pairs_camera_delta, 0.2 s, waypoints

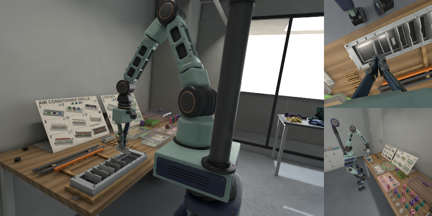R -190 178 870, -9 98 18, -57 10 -81, 2. Base. Camera 1211, 8 -98 -17

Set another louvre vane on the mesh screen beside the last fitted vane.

position x=+8 y=+17 z=-21 rotation rx=+0.4 ry=-6.7 rz=-1.7 grip=-2 | base forward=+0 left=+0 turn_left=+0.0
